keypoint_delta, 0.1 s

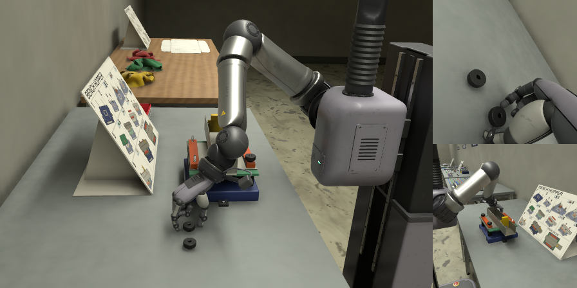R -40 508 771, 0 100 0, -93 0 -36, 23, tips 12 15 104, 13 64 105, 5 36 62, -9 34 55. Base. Camera 522, 1 38 92, 100 -4 0

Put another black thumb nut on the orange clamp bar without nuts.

R500500500496500499504500502t500505500i500496500m500501499r500500500 B500500500
